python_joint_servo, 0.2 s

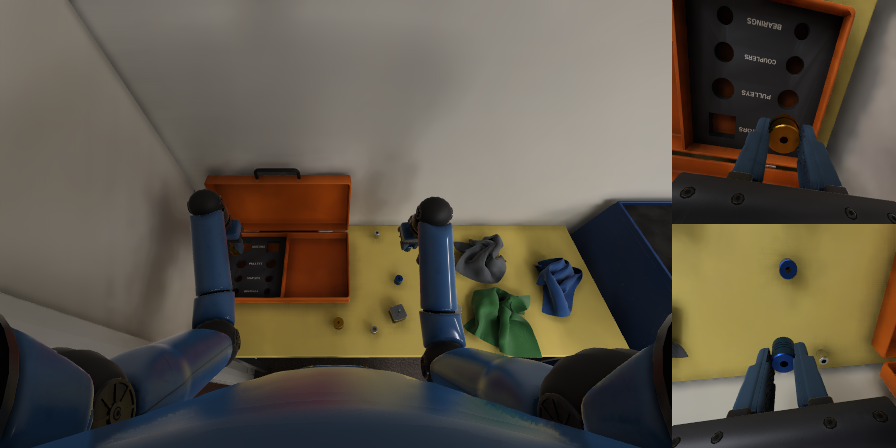R joints 1 6 105 1 -101 -6, 504 -221 143, 17 2 -98, -9 100 0, 23. L joints 13 13 93 0 -106 -13, 502 315 122, 0 0 -100, 0 100 0, 31. Torso joints 775. Base. Head 0 57. Camera 100 0 887, 54 0 -84, 0 -100 0
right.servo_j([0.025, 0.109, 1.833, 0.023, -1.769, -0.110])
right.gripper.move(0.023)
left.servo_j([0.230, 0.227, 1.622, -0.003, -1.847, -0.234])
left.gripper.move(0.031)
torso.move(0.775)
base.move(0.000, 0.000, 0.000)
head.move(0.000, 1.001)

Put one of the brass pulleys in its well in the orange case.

right.servo_j([0.025, 0.108, 1.834, 0.023, -1.769, -0.110])
right.gripper.move(0.018)
left.servo_j([0.234, 0.216, 1.593, -0.003, -1.808, -0.233])
left.gripper.move(0.025)
